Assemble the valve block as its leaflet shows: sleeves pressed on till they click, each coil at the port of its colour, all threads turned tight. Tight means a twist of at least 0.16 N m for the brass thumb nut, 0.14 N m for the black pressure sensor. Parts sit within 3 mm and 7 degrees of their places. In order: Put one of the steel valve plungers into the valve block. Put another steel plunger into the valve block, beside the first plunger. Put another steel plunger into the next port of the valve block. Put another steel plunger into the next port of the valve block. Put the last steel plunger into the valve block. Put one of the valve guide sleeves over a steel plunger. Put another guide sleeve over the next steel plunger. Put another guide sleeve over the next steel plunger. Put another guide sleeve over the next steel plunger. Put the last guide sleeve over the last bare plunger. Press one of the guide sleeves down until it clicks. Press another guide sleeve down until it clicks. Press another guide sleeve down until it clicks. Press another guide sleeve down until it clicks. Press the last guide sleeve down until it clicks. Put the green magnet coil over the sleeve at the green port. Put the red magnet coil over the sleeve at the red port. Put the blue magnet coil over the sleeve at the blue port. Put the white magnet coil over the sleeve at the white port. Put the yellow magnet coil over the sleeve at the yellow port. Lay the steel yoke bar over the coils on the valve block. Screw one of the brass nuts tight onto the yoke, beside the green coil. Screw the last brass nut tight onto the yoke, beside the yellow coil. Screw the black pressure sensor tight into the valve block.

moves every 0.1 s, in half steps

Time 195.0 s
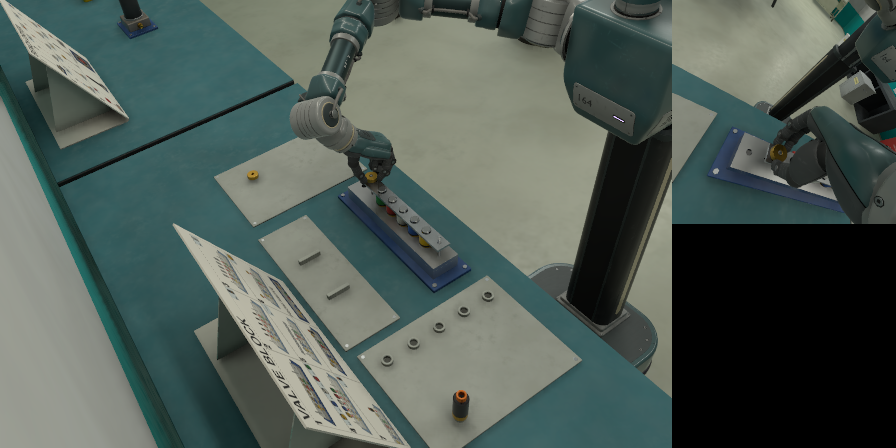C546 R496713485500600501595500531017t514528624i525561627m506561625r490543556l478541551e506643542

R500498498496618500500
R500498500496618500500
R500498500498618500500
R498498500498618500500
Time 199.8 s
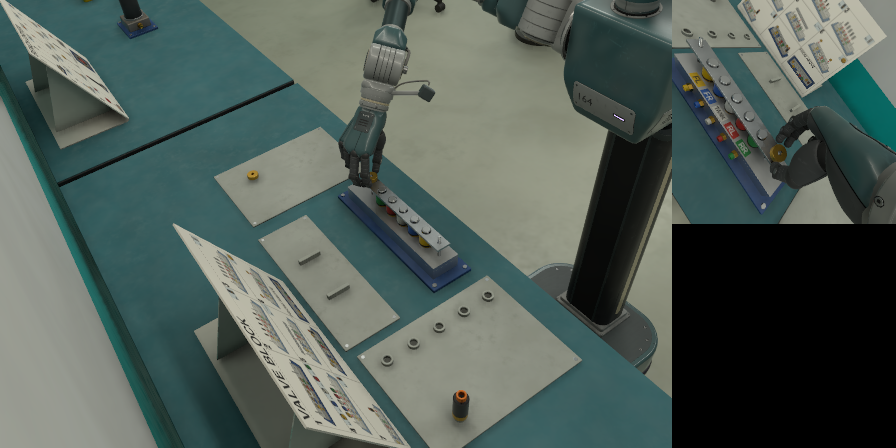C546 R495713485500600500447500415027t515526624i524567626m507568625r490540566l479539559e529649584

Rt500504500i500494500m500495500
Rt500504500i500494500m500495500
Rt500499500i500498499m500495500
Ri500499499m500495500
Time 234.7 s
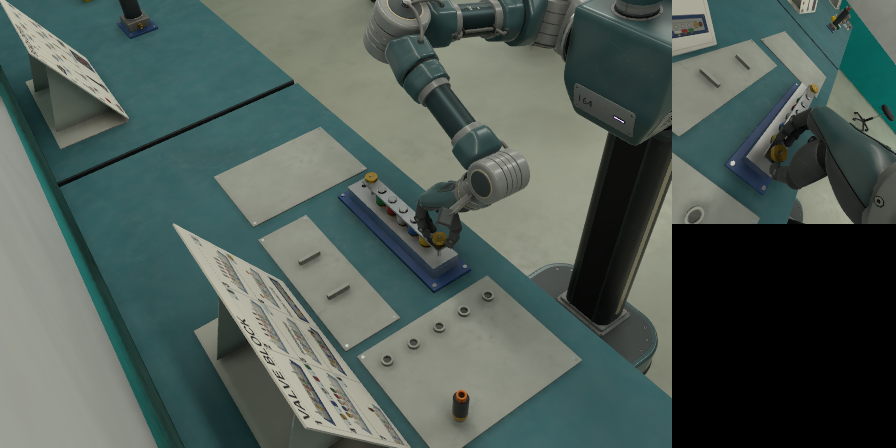C546 R525712439501600500425500566032t515523624i524570626m507570625r490540566l479539560e512633489

R502498500500386502500
R502498500500386500500
R502498500500386500500e483476584
R502500500498386500500
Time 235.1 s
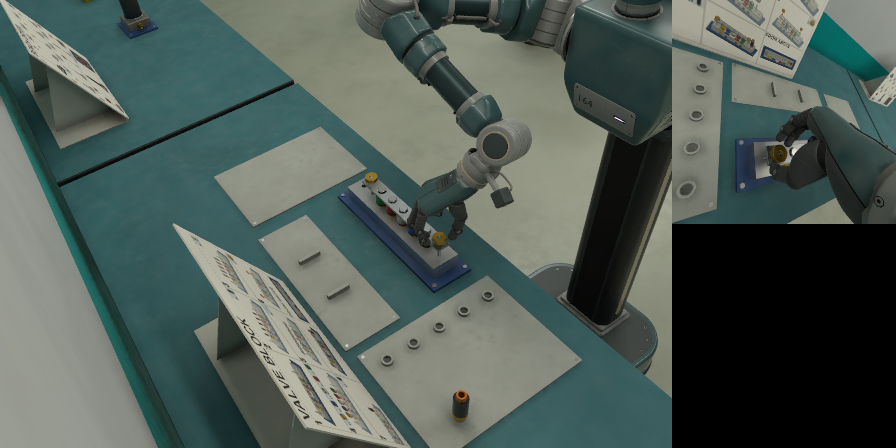C546 R525712439500600501401500490032t515523624i524570626m507570625r490540566l479539560e509627503

R502500500498386500500
R502500500498386500500e491496614
R502498498498388500500
R502498498500394500500
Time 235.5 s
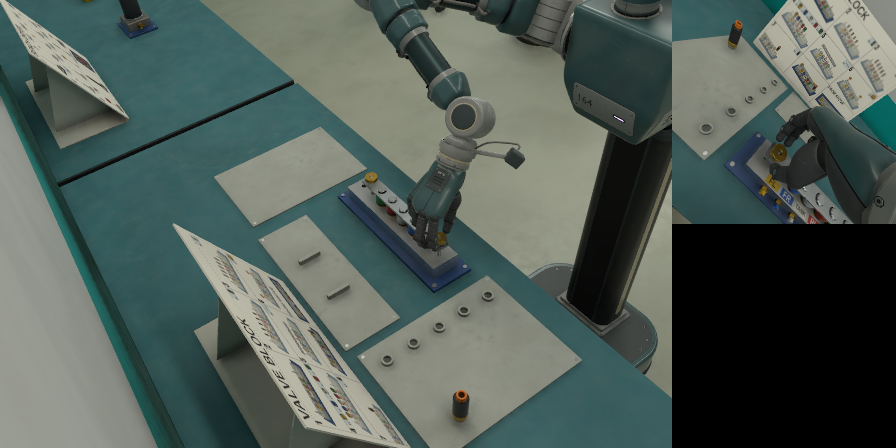C546 R525712439500600501440501420032t515523624i524570626m507570625r490540566l479539560e507626524

R500498498498426500500
R498498498498466498500
hold
hold
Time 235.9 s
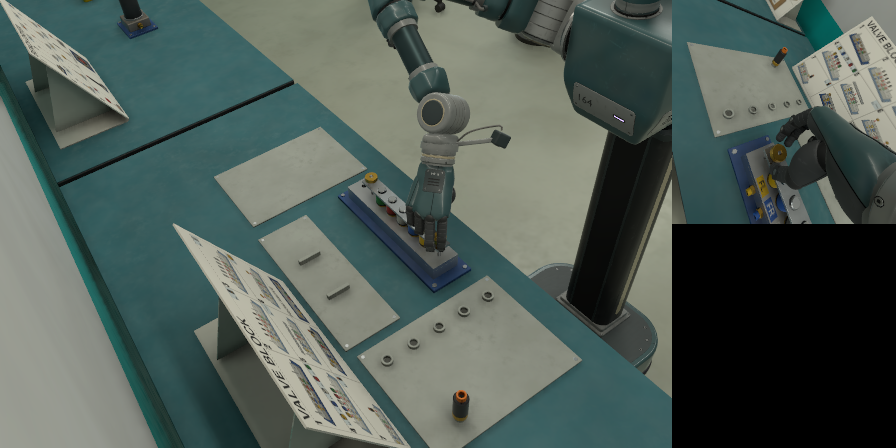C546 R525712439500600501471501404032t515523624i524570626m507570625r490540566l479539560e508624531

R502500498498502500500t500501500i500497499
R502502498t500505500i500493499m500496500
Ri500494500e498510504
Rt500505500i500496500m500496500
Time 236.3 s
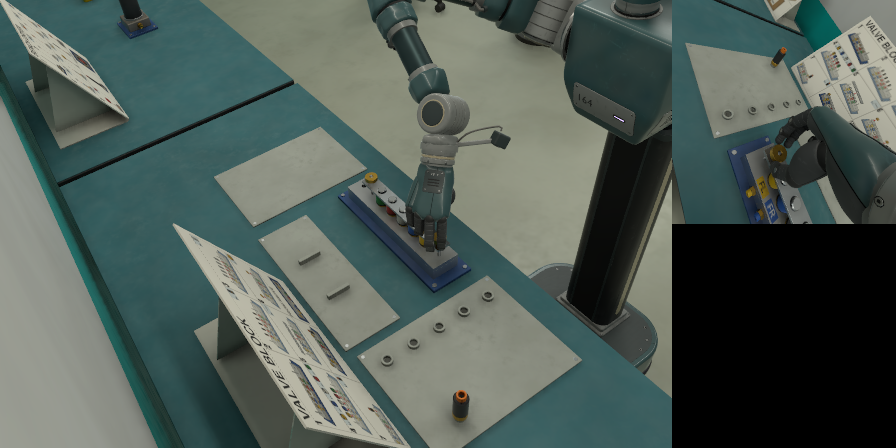C546 R525712438500600500470500405025t515526625i524565625m507567625r490540566l479539560e508625531

Rt501500500i500496500m500496500
Rt500499500i500495500m500496500
Ri499500500m500496500
Rm500496501
Rm500495500
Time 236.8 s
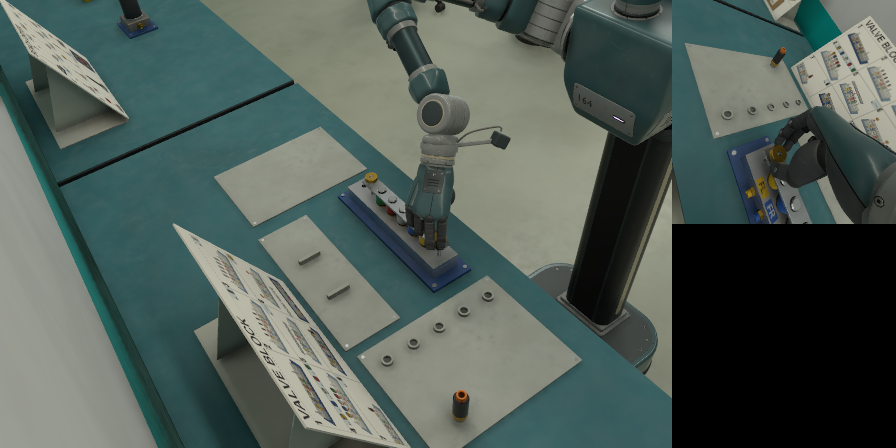C546 R525712438500600500470500405022t515525625i523563626m507562626r490540566l479539560e508626531

R502500500500508500500t500505499i500497499m500499499
R504500502502542500500t501511498i500494499m500497498r500500498l500500498e490526488
R504500502502580500500t501515496i499493498m499495497r500500497
R504500500500604500500i499492498m499494497r500500497l501500497
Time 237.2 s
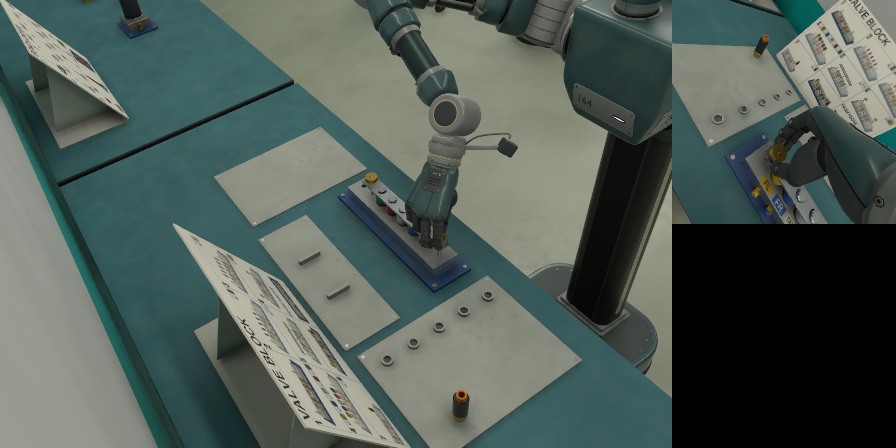C546 R525712439500600501444501417019t514528624i524563626m506561625r490540564l478539558e507629528

R504500498500614502500t503514496i499491497m499493496r500500497e499510392
R504500498502616502500t503515496i499491497m500493497r500500497l501501498
R504500498502616500500t504517495i498491497m500493497r500500497l501500498e517498386
R504500500502616500500r500500497l500500498
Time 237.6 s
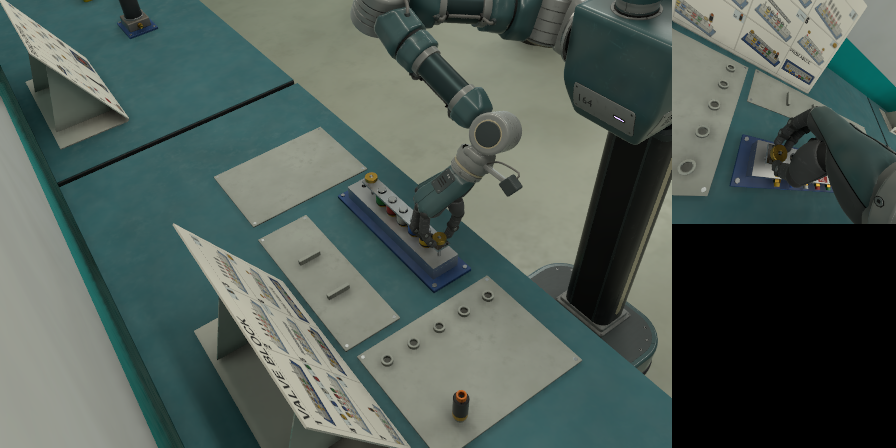C546 R525713439501600500401501484018t513528624i524562625m506560624r490540561l479540555e508631506

R504500498502616502500l500500498e523512408
R504500498502616500500r500501497l500500498e523510424
R504500498502616500500
R504500498502616500500l500501498e512524456
